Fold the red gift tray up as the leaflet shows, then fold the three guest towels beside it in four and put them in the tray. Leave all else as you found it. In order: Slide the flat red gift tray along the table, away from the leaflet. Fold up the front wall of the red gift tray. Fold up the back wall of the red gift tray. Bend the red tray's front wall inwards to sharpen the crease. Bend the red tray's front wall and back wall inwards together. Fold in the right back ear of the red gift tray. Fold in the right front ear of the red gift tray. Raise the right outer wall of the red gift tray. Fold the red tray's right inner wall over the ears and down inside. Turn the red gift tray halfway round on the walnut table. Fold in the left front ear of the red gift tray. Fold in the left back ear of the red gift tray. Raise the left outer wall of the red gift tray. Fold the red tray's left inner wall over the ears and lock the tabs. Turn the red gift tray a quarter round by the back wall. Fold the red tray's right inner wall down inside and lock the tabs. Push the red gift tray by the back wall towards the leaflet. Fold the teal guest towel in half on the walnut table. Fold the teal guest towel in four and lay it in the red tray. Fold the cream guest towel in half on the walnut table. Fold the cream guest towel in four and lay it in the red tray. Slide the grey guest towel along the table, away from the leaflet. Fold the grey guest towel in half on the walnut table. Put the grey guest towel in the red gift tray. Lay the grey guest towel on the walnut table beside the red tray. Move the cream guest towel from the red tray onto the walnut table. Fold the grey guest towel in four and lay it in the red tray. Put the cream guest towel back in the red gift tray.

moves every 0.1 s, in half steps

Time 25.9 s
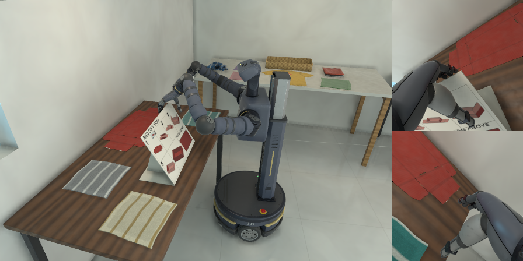C531 R467701725500600500401500511096t515488623i521606624m504606625r487607622l472604602e543696768 L456683609500600500599500489096t515512623i521394624m504394625r487393622l472396602e505669537

hold
R500496500 L500496500
R500486500e500488500 L500486500e500488500
R500474500e500472500 L500474500e500472500
R501462499e501460501 L501462499e501460499
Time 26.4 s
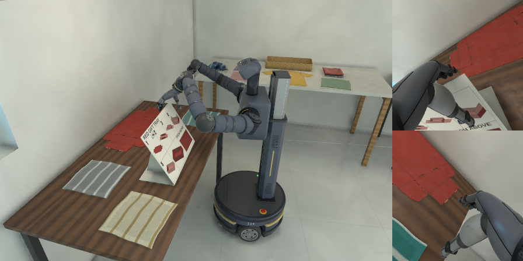C531 R467697725500600500401500511096t515488623i521606624m504606625r487607622l472604602e542693768 L456679609500600500599500489096t515512623i521394624m504394625r487393622l472396602e505666537

R501452499e499456499 L501452499e500456500
R500446500e496454498 L500446500e500454503
R500452500e496456498 L500452500e500456503
R500462500e500462500 L500462500e500462500
R500462500e500462500 L500462500e500462500
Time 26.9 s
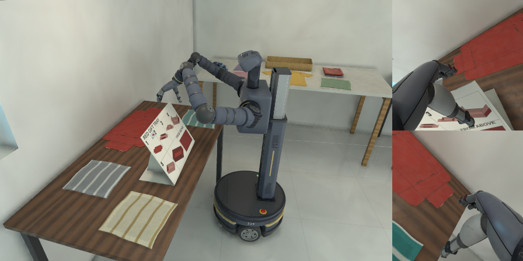C531 R467685724500600500401500511096t515488623i521606624m504606625r487607622l472604602e542681767 L456666609500600500599500489096t515512623i521394624m504394625r487393622l472396602e505654537

R500462500e500462500 L500462500e500462500
R500464500e501462501 L500464500e500462500
R500462500e500462500 L500462500e500462500
R501462501e500464500 L500464500e500464500
R500464500e500466500 L503464500e500466500
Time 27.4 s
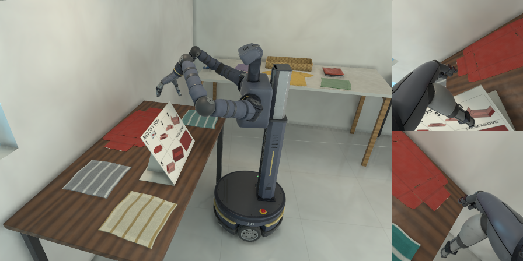C531 R467674725500600500401500511096t515488623i521606624m504606625r487607622l472604602e542671767 L456656609500600500599500489096t515512623i521394624m504394625r487393622l472396602e505644537

R500466500e500466500 L501466499e500466500
R500464500e500464500 L500464500e500464500
R501464499e501464501 L500466500e500464500
R501466499e501464501 L500466500e499464499
R500464500e501462501 L500464500e499462499
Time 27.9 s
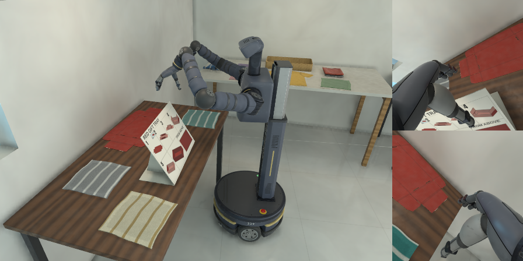C531 R467665724500600500401500511096t515488623i521606624m504606625r487607622l472604602e542661767 L456647609500600500599500489096t515512623i521394624m504394625r487393622l472396602e505635537

R500468500e506462503 L500466500e500462497
R500478500e506472503 L500478500e500472497
R500490500
L500498500
hold
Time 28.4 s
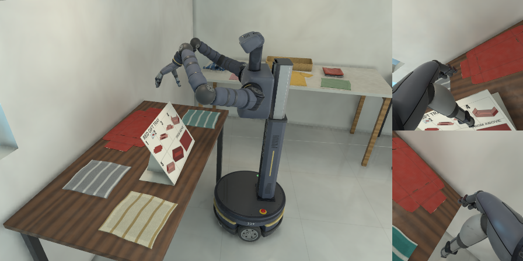C531 R467661725500600500401500511096t515488623i521606624m504606625r487607622l472604602e543656768 L456643609500600500599500489096t515512623i521394624m504394625r487393622l472396602e505629537

R500498500
hold
R500500497
R486510483
R472520464500498500500
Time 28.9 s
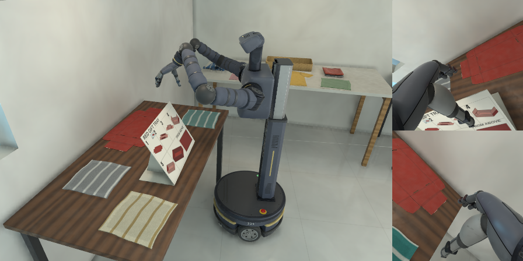C531 R466662722500600500401500511096t515488623i521606624m504606625r487607622l472604602e541656767 L456643609500600500599500489096t515512623i521394624m504394625r487393622l472396602e505629537

R462528453
R458532449500498500500
R457534445
R454536442501498501500
R450540437501498501500
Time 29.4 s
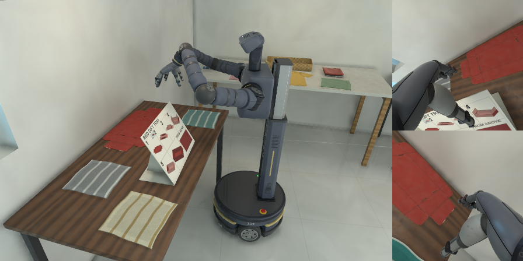C531 R454672708500600501400500509096t515488623i521606624m504606625r487607622l472604602e529659759 L456643609500600500599500489096t515512623i521394624m504394625r487393622l472396602e505629537

R447544434499498501500
R447548432499498501500
R449550433501496501500
R446552433e458516449
R446552433499498501500e461512449
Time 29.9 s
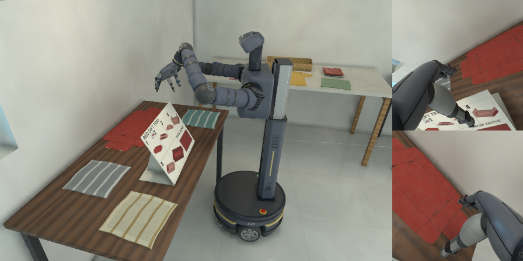C531 R439685689500600500400500506096t515488623i521606624m504606625r487607622l472604602e516664746 L456643609500600500599500489096t515512623i521394624m504394625r487393622l472396602e505629537

R447556432499498501500e462518445
R447558434500496503500
R450560437
R453562440
R455564443500498500500
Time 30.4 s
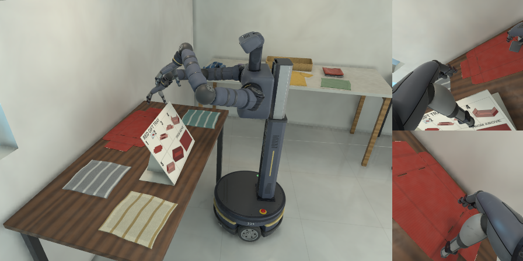C531 R426701672499600500400499504096t515488623i521606624m504606625r487607622l472604602e507670729 L456643609500600500599500489096t515512623i521394624m504394625r487393622l472396602e505629537

R459566448
R463570455500498503500
R469570461500496503500
R474568469
R481566477e497520467
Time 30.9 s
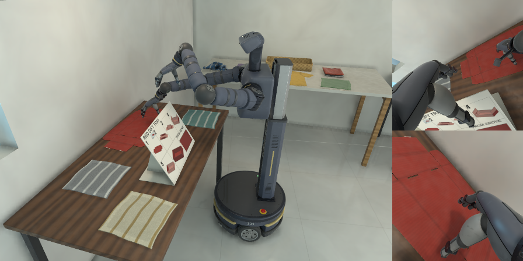C531 R417720661499600500400499501096t515488623i521606624m504606625r487607622l472604602e504677715 L456643609500600500599500489096t515512623i521394624m504394625r487393622l472396602e505629537

R488564484500498503500
R492556491
R497534497
R500510500
hold
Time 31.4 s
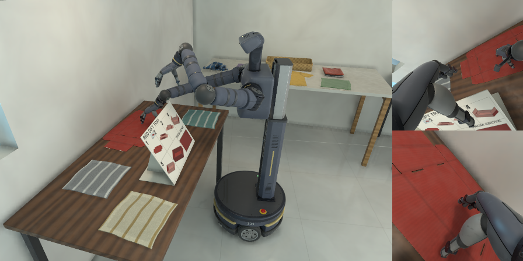C531 R416729659498600500400498500096t515488623i521606624m504606625r487607622l472604602e504681711 L456643609500600500599500489096t515512623i521394624m504394625r487393622l472396602e505629537

R500500500
R500500500
R500502500
R500508500
R500514500
R500518500
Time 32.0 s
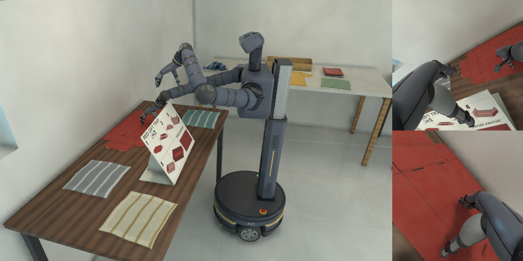C531 R416731659498600500400498500096t515488623i521606624m504606625r487607622l472604602e504682711 L456643609500600500599500489096t515512623i521394624m504394625r487393622l472396602e505629537

R500520500
R501514501
R501508501
R500506500
R500506500
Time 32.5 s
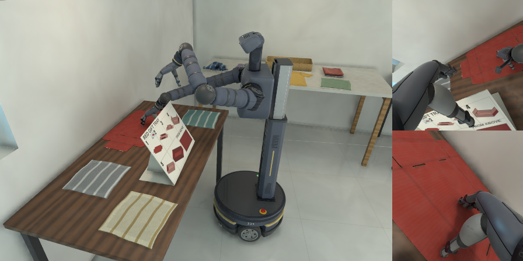C531 R416735659498600500400498500096t515488623i521606624m504606625r487607622l472604602e505683710 L456643609500600500599500489096t515512623i521394624m504394625r487393622l472396602e505629537

hold
hold
R500504500
R500506500
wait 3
R500506500500500497500
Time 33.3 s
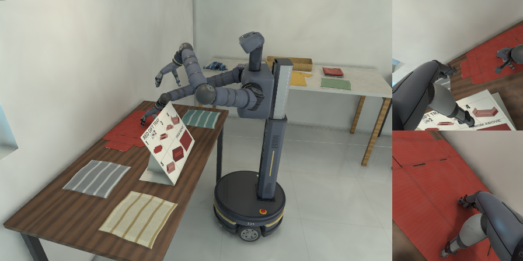C531 R416735659497600500400497500096t515487623i521606624m504606625r487607622l472604602e505684710 L456643609500600500599500489096t515512623i521394624m504394625r487393622l472396602e505629537

R501506501500500494500
R507506513
R512506524
R514506530
R517506530
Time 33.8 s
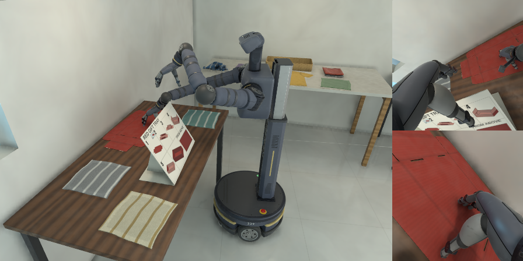C531 R418735663499600500400499500096t515488623i521606624m505609625r487607622l472604602e506684714 L456643609500600500599500489096t515512623i521394624m504394625r487393622l472396602e505629537

R517506530500500497500m499497501
R516506532m499496501
R516506532m499495502
R516506532500500497500m498495502e512498533
R516506532m498495502
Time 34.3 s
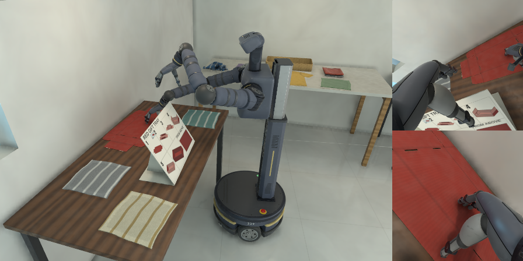C531 R422735671498600500400498499096t515488623i521606624m505608625r487607622l472604602e509685722 L456643609500600500599500489096t515512623i521394624m504394625r487393622l472396602e505629537

R516506532m498494501
R517506530
R517506530m499494501
R517506530
R517506530500500497500
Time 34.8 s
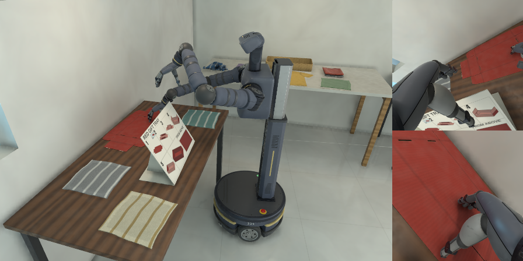C531 R426735678498600500400498499096t515488623i521606624m504606626r487607622l472604602e512685730 L456643609500600500599500489096t515512623i521394624m504394625r487393622l472396602e505629537

R516508532
R516508529
R511506520m499496500
hold
hold
Rm499497501
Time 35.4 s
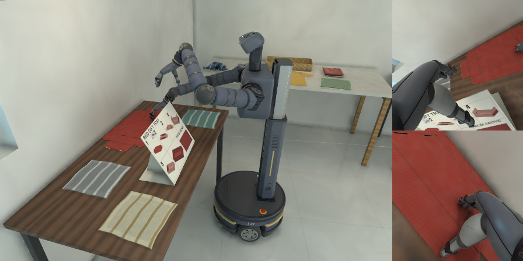C531 R428735682498600500400498499096t515488623i521606624m504605625r487607622l472604602e515686735 L456643609500600500599500489096t515512623i521394624m504394625r487393622l472396602e505629537

R500504500500500497500m499498501
R495492491500498497500
R484478480500496497500
R470470462500494497500m500501500
R464472449500492500500m501503500
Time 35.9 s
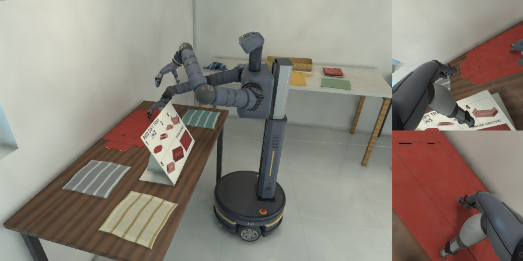C531 R424731677500600500400500495096t515488623i521606624m503604626r487607622l472604602e512684730 L456643609500600500599500489096t515512623i521394624m504394625r487393622l472396602e505629537

R460482442500492500500
R457488442500494500500e466478434
R457494442500494500500m500501499
R457500445500492500500
R464510452499492501500
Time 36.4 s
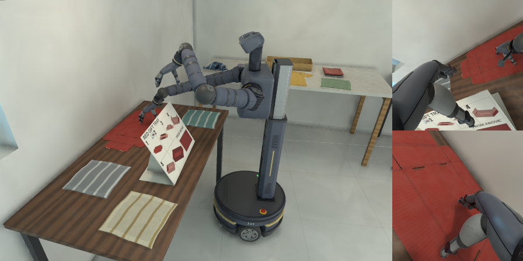C531 R412729661501600500401501488096t515488623i521606624m504607625r487607622l472604602e504679712 L456643609500600500599500489096t515512623i521394624m504394625r487393622l472396602e505629537

R473516462500494503500
R488514481
R496506496
hold
hold
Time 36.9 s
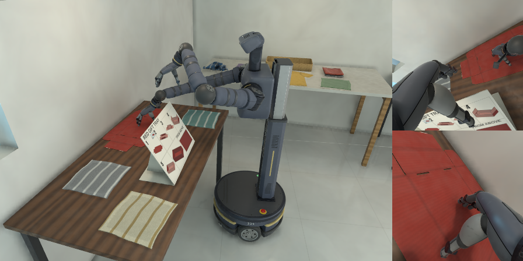C531 R410731658500600500401500486096t515488623i521606624m504607625r487607622l472604602e502679704 L456643609500600500599500489096t515512623i521394624m504394625r487393622l472396602e505629537

hold
Rt500497499i500504498m500501500
Rt499489495i500513493m500508496r500505498l500502499
Rt498482490i500518489m500513492r500509495l499507495
Rt502480486i500522484m500519486r500518488l498515488
Rt503486488m500513490r500519486l498516485
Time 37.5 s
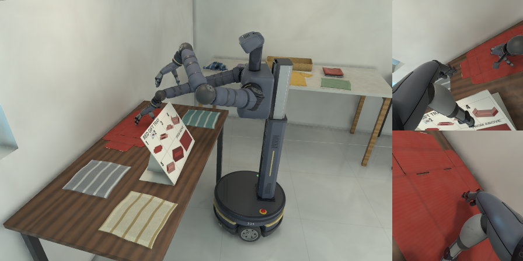C531 R410731658500600500401500486096t516468611i521625614m504623614r487620614l471614595e502679704 L456643609500600500599500489096t515512623i521394624m504394625r487393622l472396602e505629537

Rt502493492i500506492m500511491r500513489
Rt498498497i500503496r500507494
Rr500503497l500504496
Rt499500500l499504496
R500512500l499504495
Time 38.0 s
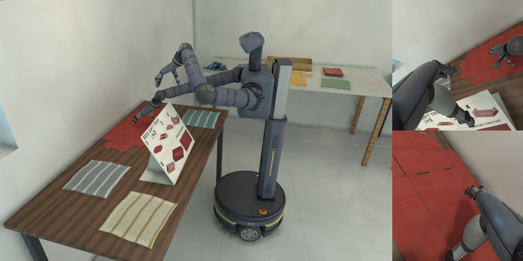C531 R410731658500600500401500486096t515464607i521630607m504630608r487631604l470623586e502679704 L456643609500600500599500489096t515512623i521394624m504394625r487393622l472396602e505629537

R500524500
R501530499
R500528500
R501522499
R501514499
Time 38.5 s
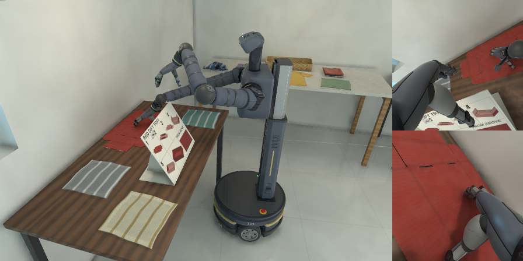C531 R410738657500600500401500486096t515464607i521630607m504631608r487631604l470623585e503682702 L456643609500600500599500489096t515512623i521394624m504394625r487393622l472396602e505629537

R500508500
R499508501
hold
R501504501
R505502509500500500500
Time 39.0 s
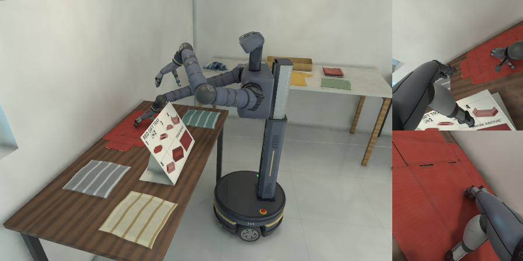C531 R410739658499600500401499486096t515464606i521630607m504631608r487631604l470623585e503683702 L456643609500600500599500489096t515512623i521394624m504394625r487393622l472396602e505629537

R511502517
R512502524t499500499
R512502524m500499501
R513502523
R513502523m500498501
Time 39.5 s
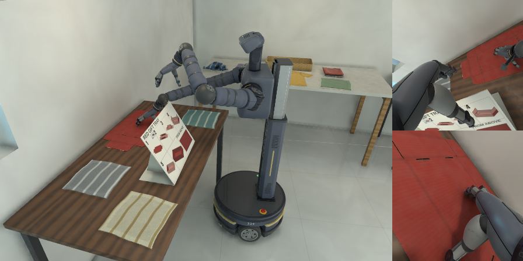C531 R413739663499600500401499486096t515464605i521630607m504632607r487631604l470623585e505684710 L456643609500600500599500489096t515512623i521394624m504394625r487393622l472396602e505629537

R512502522
R511500520t500500501
R508500514
Rm500498502
R500502500500498500500
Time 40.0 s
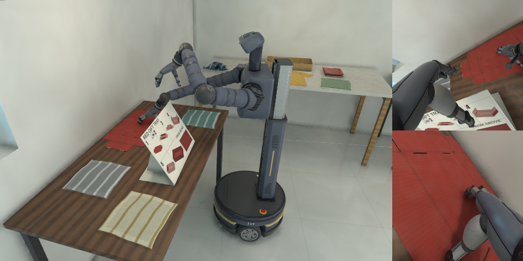C531 R415739667499600500401499486096t515464606i521630607m504631608r487631604l470624585e507685715 L456643609500600500599500489096t515512623i521394624m504394625r487393622l472396602e505629537

Rm499498501
hold
hold
R500500500500500497500
R500498500500500492500
R499496499502500490500
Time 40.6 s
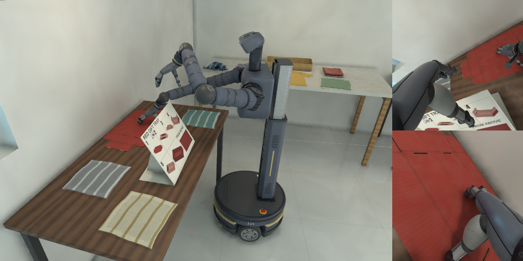C531 R415739667502600500401502486096t515463606i521630607m504630608r487631604l470624585e506685714 L456643609500600500599500489096t515512623i521394624m504394625r487393622l472396602e505629537

R500496500500500492500
R501498504500500494500e494486500
R504500510m501498502e500492508
R508502514
R508502514
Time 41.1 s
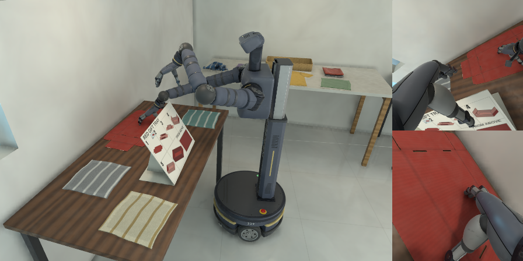C531 R416738669504600501401504485096t515463606i521630607m505631608r487631604l470624585e506683715 L456643609500600500599500489096t515512623i521394624m504394625r487393622l472396602e505629537

R508502514
R507502513
R507502513
R507502513
R508502514m498497501
